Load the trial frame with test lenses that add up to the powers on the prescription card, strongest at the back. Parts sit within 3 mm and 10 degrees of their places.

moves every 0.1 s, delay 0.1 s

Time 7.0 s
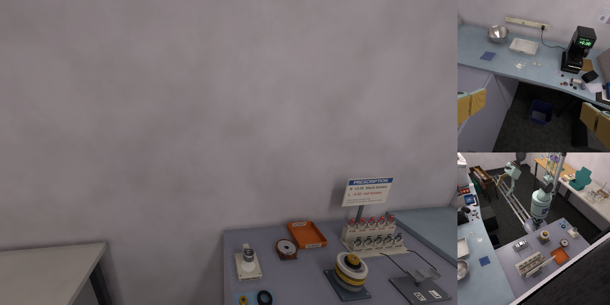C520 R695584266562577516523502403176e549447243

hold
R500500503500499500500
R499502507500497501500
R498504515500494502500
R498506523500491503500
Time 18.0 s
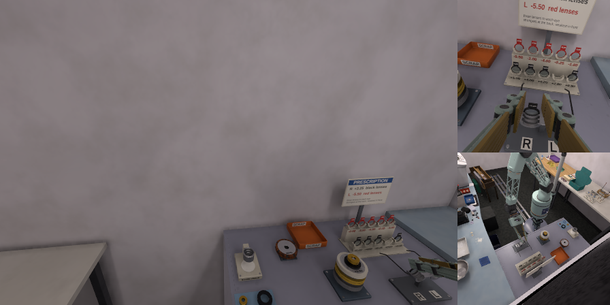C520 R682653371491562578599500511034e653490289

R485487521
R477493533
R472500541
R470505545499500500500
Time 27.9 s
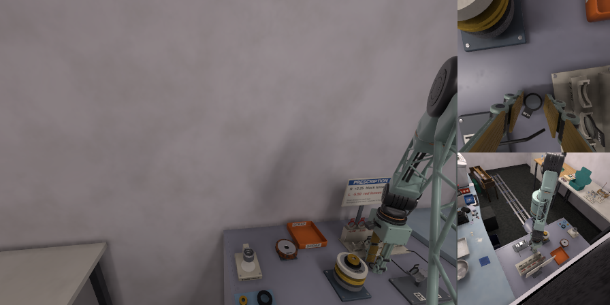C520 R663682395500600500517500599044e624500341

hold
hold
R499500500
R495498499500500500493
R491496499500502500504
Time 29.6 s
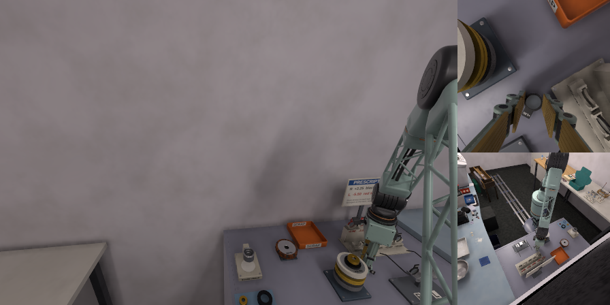C520 R652681394500600500554500584036e617496341

hold
hold
R500500500500501501500
hold
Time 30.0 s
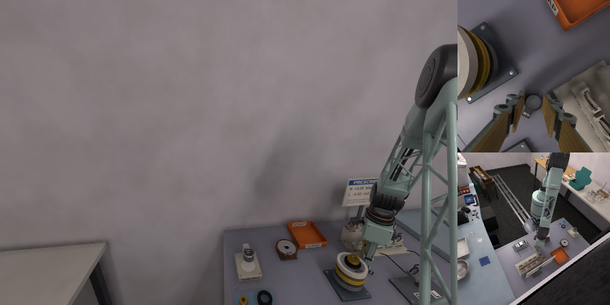C520 R650681394500600500555500584036e616496341

hold
R500501500
R500502500
R500503500
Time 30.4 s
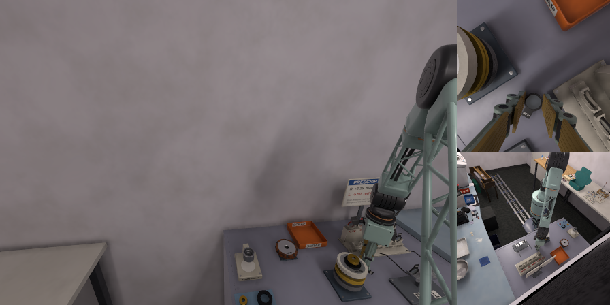C520 R650681394500600500556500583036e617496341

R500504500
R500504500
hold
R500500500
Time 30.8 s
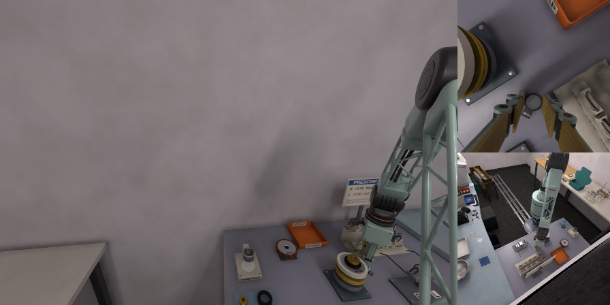C520 R650682394500600500556500583036e617497342

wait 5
R500500500500500500510
R500500500500500499507
hold
hold
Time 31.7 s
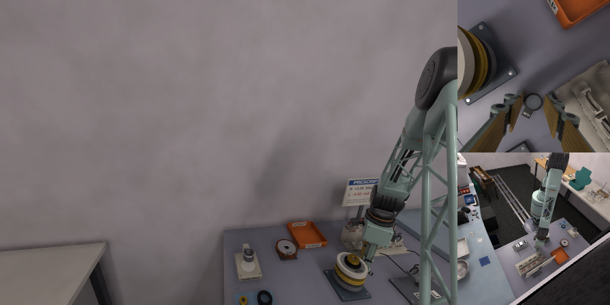C520 R650682394500600500556500583046e617497342

hold
R500497500
R500494500500499500500
R502492498500496500500
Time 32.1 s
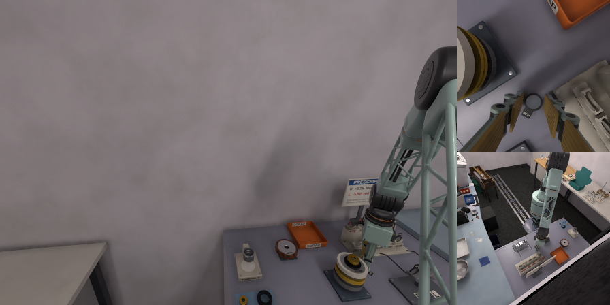C520 R650682394500600500556500583043e616496341

R504492495500493500500
R507494491500488501500
R509496488500483500500
R511499487499480500500
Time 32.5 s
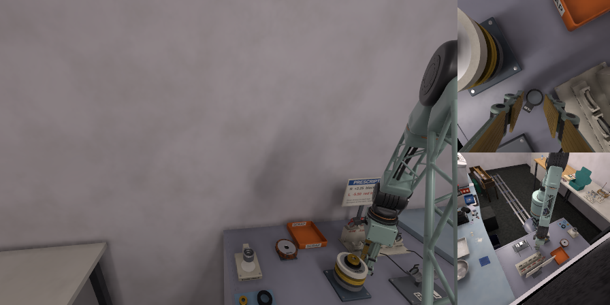C520 R652678391500600501544500590043e617494338

R510499487499480500486
R508500491500480500500
R504500494500479500500
R501500498499474500500
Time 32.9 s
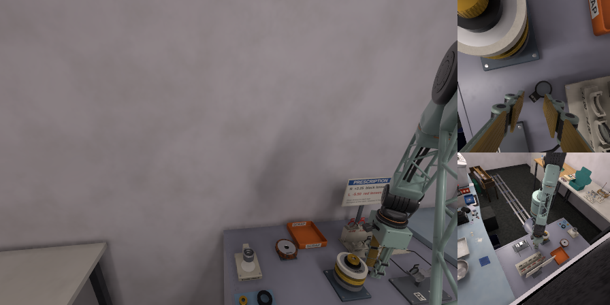C520 R655678387500600500520500598036e619493336

R501500499499468500500
R500500500500463500500
R500500500500460500500
R500500500500459500500
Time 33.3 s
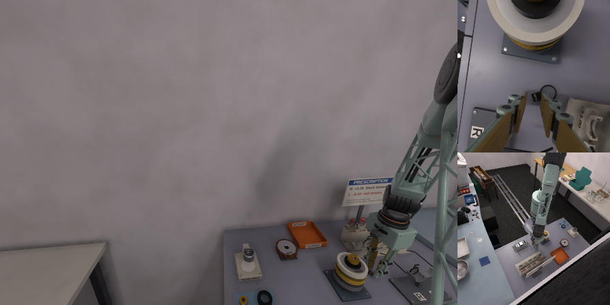C520 R656678386500600500477500597029e620493336

R500500500500458500500
R500500500500458500500
R500500500500458500500
R500500500500458500500
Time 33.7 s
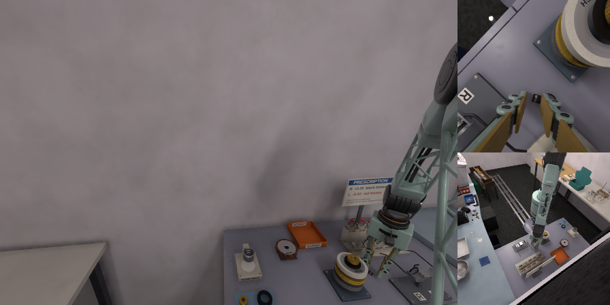C520 R656678386500600500421500562029e620493336

R500500500500458500500
R500500500500457500500
R500500500500457500500
R500500500500458500500
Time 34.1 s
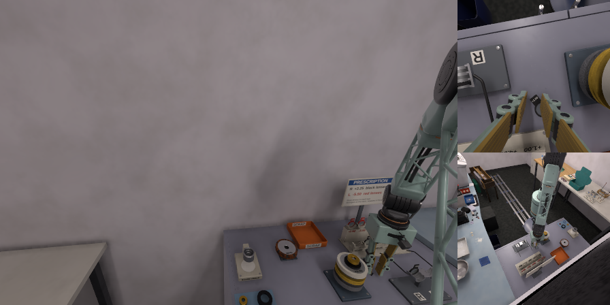C520 R656678386500600500401500513029e620493336

R500500500500461500500
R500500500500466500500
R500500500500473500500
R500500500500480500500
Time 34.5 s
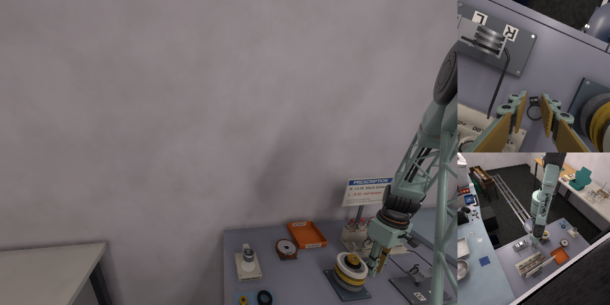C520 R656678386500600500409500458029e620493336

R500500500500488500500
hold
hold
hold
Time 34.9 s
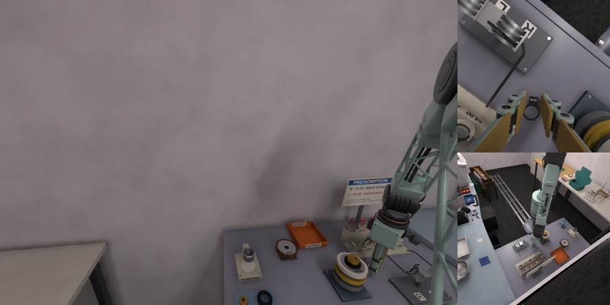C520 R656678386500600500419500441029e620493336

R500502500500500500500
R500505500500499500500
R500506500
R500506500501499500500
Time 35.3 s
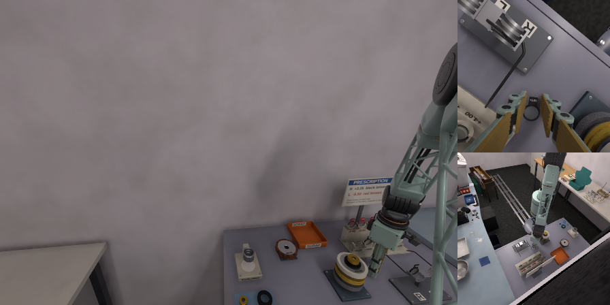C520 R656679386500600500420500441029e620494336

R500505500
R501505500
R500505500
R500505500
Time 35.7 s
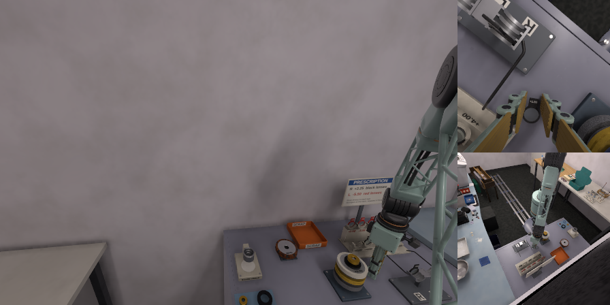C520 R656682386500600500420500440029e621495337

hold
R500500500
hold
hold
hold
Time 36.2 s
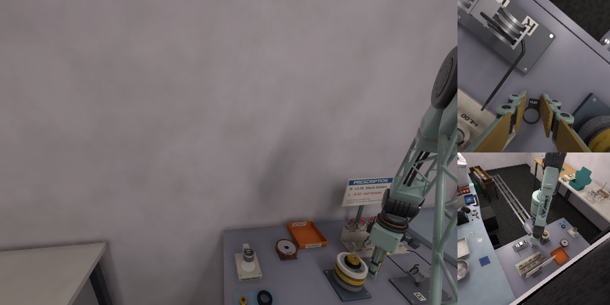C520 R656682386500600500420500440029e621496338

hold
hold
hold
R500500500500500500485
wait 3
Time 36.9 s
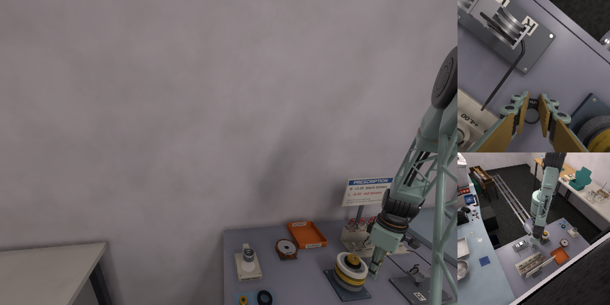C520 R656682386500600500420500440018e621496337

R500499500
R500493500
R500484500500500500495
R500468500
R500456500
